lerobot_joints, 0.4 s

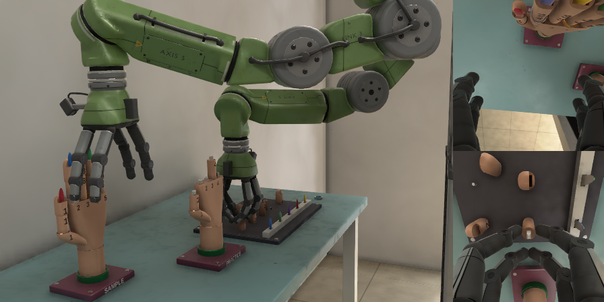R joints -35 -26 59 60 142 114 2, 375 5 851, 0 0 -100, -100 9 0, 15, tips 18 -15 146, 18 16 146, -18 6 147, -18 -7 147. L joints 27 -24 88 45 126 139 -171, 437 381 1011, 0 0 -100, 0 -100 0, 126, tips 18 74 147, 18 -74 147, -18 -74 147, -18 74 147. Torso joints 809. Base. Camera -38 1029 1185, 39 -91 -16, -92 -39 -3
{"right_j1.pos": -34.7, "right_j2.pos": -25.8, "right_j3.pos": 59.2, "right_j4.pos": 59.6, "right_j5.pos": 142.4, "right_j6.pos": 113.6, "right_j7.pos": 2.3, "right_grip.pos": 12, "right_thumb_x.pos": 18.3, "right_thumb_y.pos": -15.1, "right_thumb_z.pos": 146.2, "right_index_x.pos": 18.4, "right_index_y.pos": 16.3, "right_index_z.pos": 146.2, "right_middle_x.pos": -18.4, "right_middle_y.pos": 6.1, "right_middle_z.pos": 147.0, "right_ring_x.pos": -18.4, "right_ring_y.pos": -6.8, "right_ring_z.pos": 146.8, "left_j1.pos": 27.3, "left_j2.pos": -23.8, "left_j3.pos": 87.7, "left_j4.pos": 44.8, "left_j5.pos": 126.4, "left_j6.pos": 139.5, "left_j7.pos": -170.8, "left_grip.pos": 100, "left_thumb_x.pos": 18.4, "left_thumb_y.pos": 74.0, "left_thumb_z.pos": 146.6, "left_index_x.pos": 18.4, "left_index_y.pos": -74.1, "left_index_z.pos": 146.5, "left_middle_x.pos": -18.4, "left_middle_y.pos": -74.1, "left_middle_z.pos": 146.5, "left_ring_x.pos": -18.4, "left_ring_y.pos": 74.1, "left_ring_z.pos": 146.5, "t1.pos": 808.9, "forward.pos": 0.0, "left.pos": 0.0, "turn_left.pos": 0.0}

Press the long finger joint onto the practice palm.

{"right_j1.pos": -34.7, "right_j2.pos": -26.3, "right_j3.pos": 60.0, "right_j4.pos": 59.9, "right_j5.pos": 142.0, "right_j6.pos": 114.4, "right_j7.pos": 1.8, "right_grip.pos": 0, "right_thumb_x.pos": 18.2, "right_thumb_y.pos": -0.1, "right_thumb_z.pos": 140.1, "right_index_x.pos": 18.4, "right_index_y.pos": -4.4, "right_index_z.pos": 138.1, "right_middle_x.pos": -18.4, "right_middle_y.pos": -12.6, "right_middle_z.pos": 136.4, "right_ring_x.pos": -18.4, "right_ring_y.pos": 12.5, "right_ring_z.pos": 136.4, "left_j1.pos": 27.3, "left_j2.pos": -23.8, "left_j3.pos": 87.7, "left_j4.pos": 44.8, "left_j5.pos": 126.5, "left_j6.pos": 139.5, "left_j7.pos": -170.8, "left_grip.pos": 100, "left_thumb_x.pos": 18.4, "left_thumb_y.pos": 74.0, "left_thumb_z.pos": 146.6, "left_index_x.pos": 18.4, "left_index_y.pos": -74.1, "left_index_z.pos": 146.5, "left_middle_x.pos": -18.4, "left_middle_y.pos": -74.1, "left_middle_z.pos": 146.5, "left_ring_x.pos": -18.4, "left_ring_y.pos": 74.1, "left_ring_z.pos": 146.5, "t1.pos": 808.9, "forward.pos": 0.0, "left.pos": 0.0, "turn_left.pos": 0.0}
